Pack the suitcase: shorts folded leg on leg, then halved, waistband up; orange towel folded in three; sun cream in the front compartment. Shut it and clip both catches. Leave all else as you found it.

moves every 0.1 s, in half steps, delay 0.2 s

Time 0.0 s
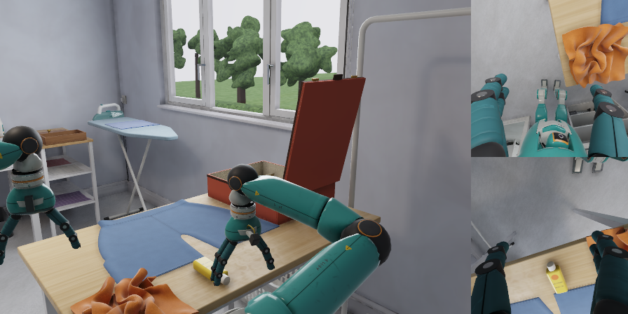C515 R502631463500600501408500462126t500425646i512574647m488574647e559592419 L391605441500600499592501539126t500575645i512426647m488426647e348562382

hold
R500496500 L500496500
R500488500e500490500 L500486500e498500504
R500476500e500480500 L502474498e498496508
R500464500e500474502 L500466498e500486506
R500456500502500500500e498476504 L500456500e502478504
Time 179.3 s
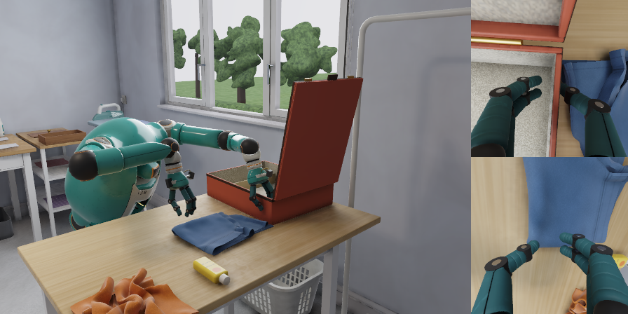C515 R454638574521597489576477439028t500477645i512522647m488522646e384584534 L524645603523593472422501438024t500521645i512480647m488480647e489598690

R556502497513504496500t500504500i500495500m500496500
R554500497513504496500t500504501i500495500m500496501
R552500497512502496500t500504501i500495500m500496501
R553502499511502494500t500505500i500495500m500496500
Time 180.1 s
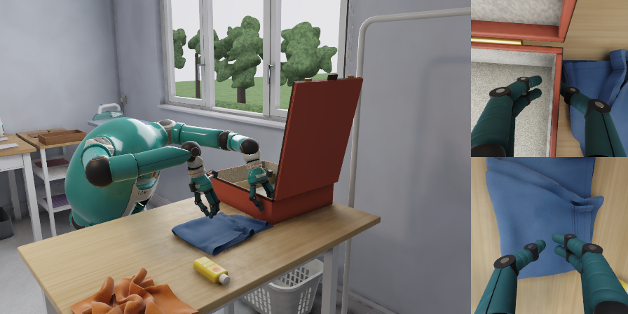C515 R478639574526596506572485432006t500488646i512510647m488513647e397590538 L524645603523593472422501438024t500521645i512480647m488480647e489598690

R550504506513502494500t500505500m500494500
R550504508513502494500m500494500e524506512
R548504508512504496500t500508496i500494497m500494497e529506515
R550504510512504496500t500510495i500492496m500493496
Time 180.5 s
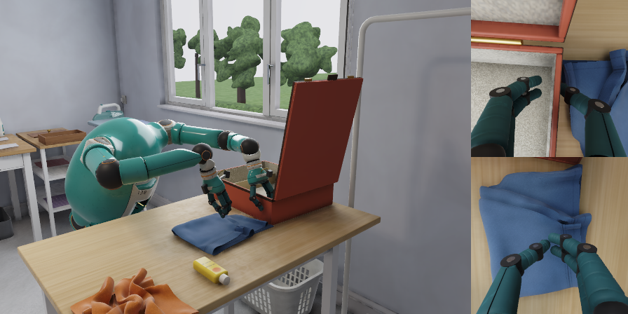C515 R489639576529594515570490429000t500494646i512505647m488506647e403593541 L524645603523593472422501438024t500521645i512480647m488480647e489598690

R550510510513504494500t500511494i500491496m500492496
R551514512513504494500t500511494i500491496
R551516512511502494500t500504498i500496498m500497499
R549520514511502494500t500501500i500498500m500499500
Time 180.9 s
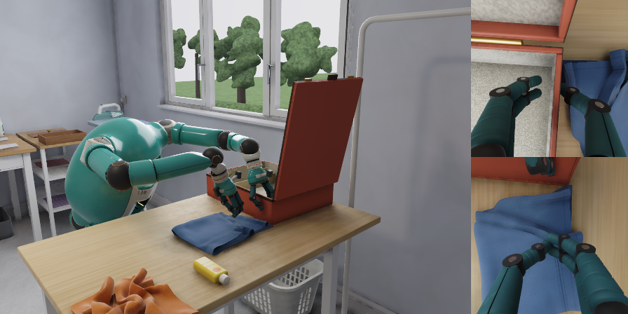C515 R501641578533591524568495426000t500497644i512503646m488504646e410596545 L524645603523593472422501438024t500521645i512480647m488480647e489598690

R545522517511504494500i500499500m500499500
R540524520512504496500m500499500
R534526523510502496500t500501499i500499499m500500499
R528528522506502497500m500500499
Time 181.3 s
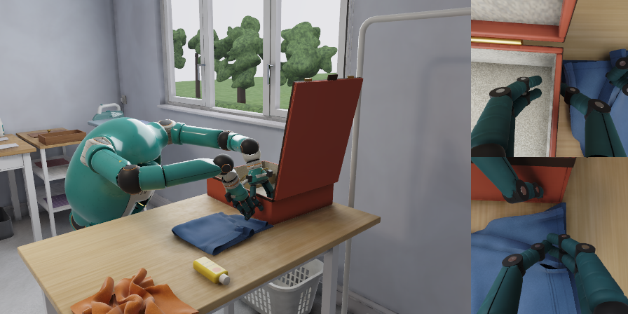C515 R511646582536588531566499425000t500496645i512504647m488505646e417601550 L524645603523593472422501438024t500521645i512480647m488480647e489598690

R523528518t500502499i500498499
R516522513t500503499i500497499m500498500
R510516511m500498500
R505508505
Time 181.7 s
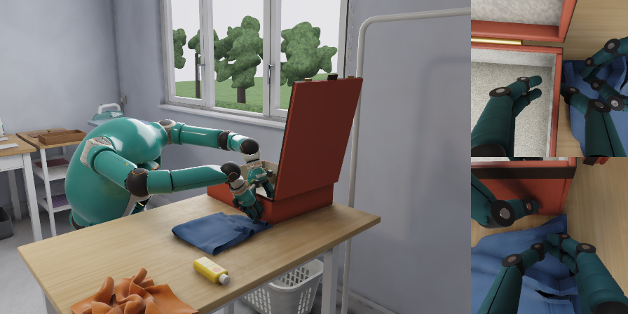C515 R516651586537587533565500424000t500496645i512504646m488505646e421605555 L524645603523593472422501438024t500521645i512480647m488480647e488598690

Rt500503499i500497499
Rt500512494i500490496m500491496
R500500500t500522487i500482491m500484491
Rt500526483i500479488m500480489
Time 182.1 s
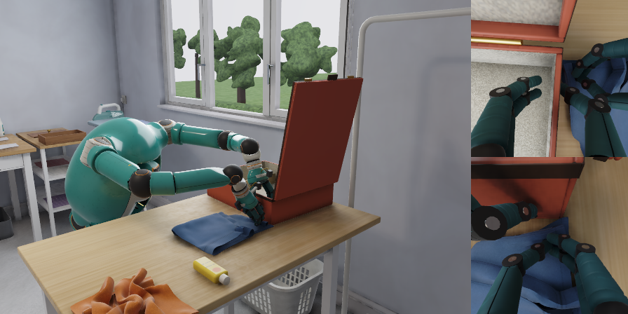C515 R517653587538587533565500424000t500496645i512504646m488505646e421605555 L524645603523593472422501438024t500521645i512480647m488480647e488598690

Rt500524484
Rt500522485m500482490
hold
hold
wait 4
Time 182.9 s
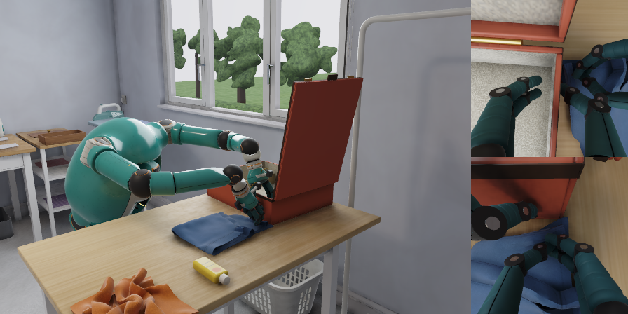C515 R517653587538587533565500424000t500500643i512501645m488502645e421605555 L524645603523593472422501438024t500521645i512480647m488480647e489598690

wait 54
R500502500
R500508500
R500512500
R500514500
R500514500
R500516500
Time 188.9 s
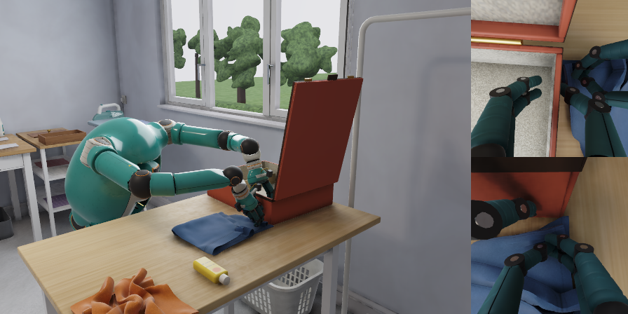C515 R517654587538587533565500424000t500500643i512501645m488502645e421606556 L524645603523593472422501438024t500521645i512480647m488480647e488598690

R498520500
R498524500
R498526500
R496528501m500484492
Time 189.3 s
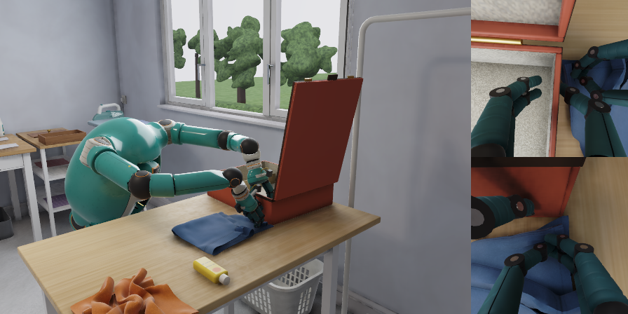C515 R517655587539586533565499424000t500500643i512501645m488501644e421607555 L524645603523593472422501438024t500521645i512480647m488480647e488598690

R496528503
R494530503
R494532503
Rm500486493
R494532503
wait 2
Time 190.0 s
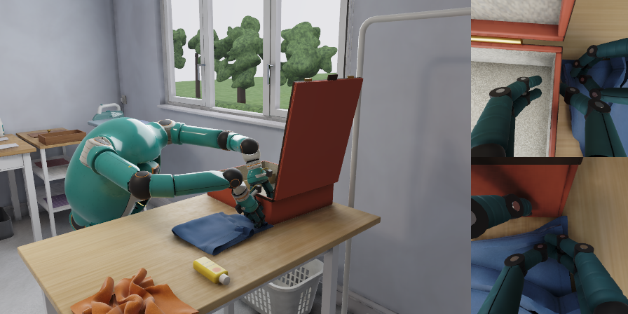C515 R518656586539586532565499424000t500501642i512501645m488499642e421607556 L524645603523593472422501438024t500521645i512480647m488480647e488598690

Lt500495500i500505500m500505500
R492532503
Lt500495500i500505500m500506500
R492534503 Lt500499500i500505500m500506500
Lt500501500i500505500m500506500
Li500505500m500506500
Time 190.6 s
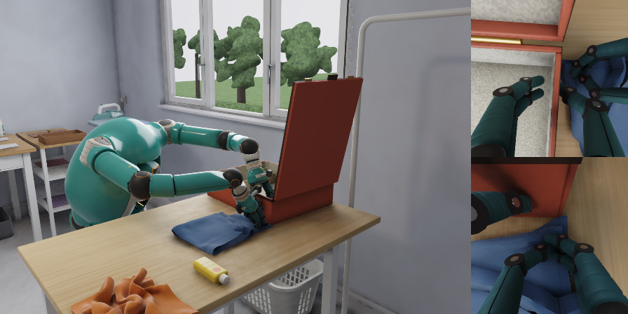C515 R518656586540586532565499424000t500501642i512501645m488499642e421607556 L524645603523593472421501438015t500517646i512485647m488485647e488598690

Li500506500m500506500
Li500506500m500506500
Lt500499500i500506500
Lt500493498i500504498m500504498
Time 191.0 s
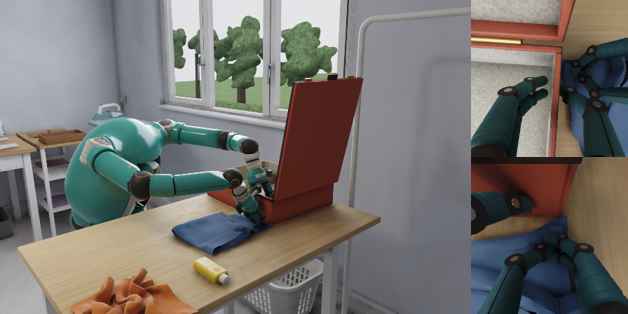C515 R518656586540586532565499424000t500502642i512500645m488499641e421607556 L524645603523593472422501438009t500518646i512492647m488493647e488598690

Lt500483493i500510494m500511494
Lt500474488i500516491m500517491
Lt500472485i500518490m500519489
Lm500519489
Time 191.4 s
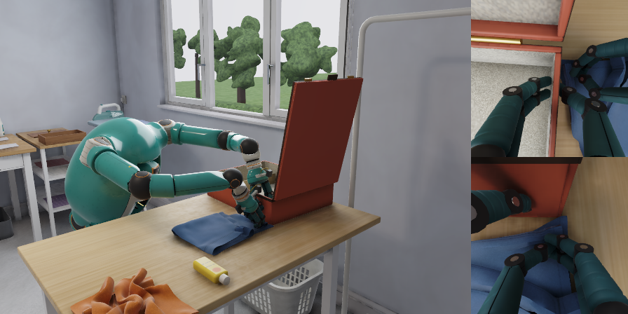C515 R518656586540586532565499424000t500502642i512500645m488499641e421607556 L523645602523593472421501438000t500514645i512497645m488497646e488598690

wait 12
L505500503
L507500505
L507500507
L509500507
L510500509
L510500511
L512500512
